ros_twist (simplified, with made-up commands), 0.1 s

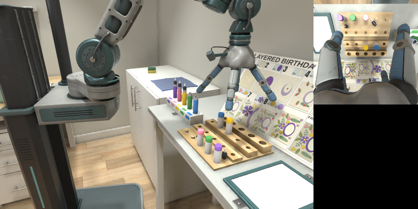R 566 -208 171, 0 0 -100, 52 85 0, 160, tips 0 -90 159, 110 0 150, 0 88 159, -113 0 147. Base. Camera 255 -813 406, 9 92 -38, 99 -11 -3

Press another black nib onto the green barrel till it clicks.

twist: {linear: {x: 0.000, y: 0.000, z: 0.000}, angular: {x: 0.00, y: 0.00, z: 0.00}}
gripper: {position: 0.160}
thumb: {thumb_x: 0.000, thumb_y: 0.000, thumb_z: 0.000}
index: {index_x: 0.015, index_y: 0.000, index_z: -0.011}
middle: {middle_x: 0.000, middle_y: 0.000, middle_z: 0.000}
ring: {ring_x: -0.017, ring_y: 0.000, ring_z: -0.011}
cmd_vel: {linear: {x: 0.000, y: 0.000}, angular: {z: 0.00}}
